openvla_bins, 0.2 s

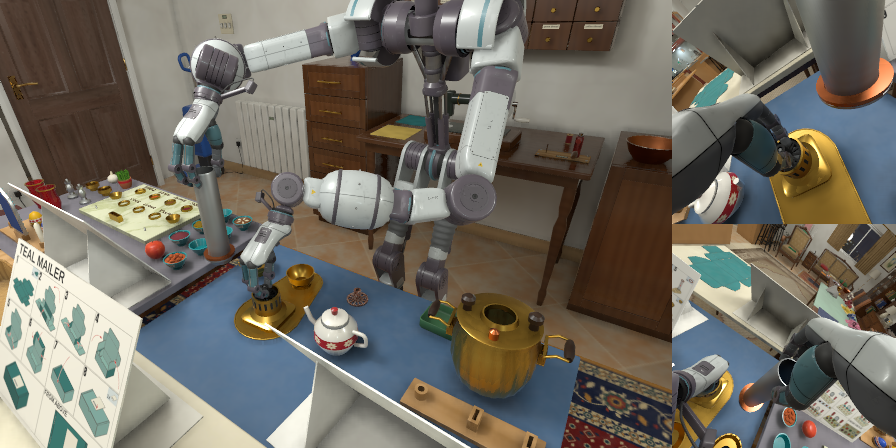R -308 -116 945, 4 87 49, -51 44 -74, 47, tips 22 25 153, 30 92 154, 5 93 154. L -184 156 1018, 4 87 49, 51 -44 74, 9, tips 21 -43 153, 30 -72 153, 5 -73 154. Base. Camera 662, -4 -87 -49

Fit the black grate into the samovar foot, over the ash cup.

128 128 128 128 128 128 69 128 128 128 128 128 128 128 128 128 128 131 130 128 128 128 0 128 128 128 128 128 128 128 128 128 128 128 128
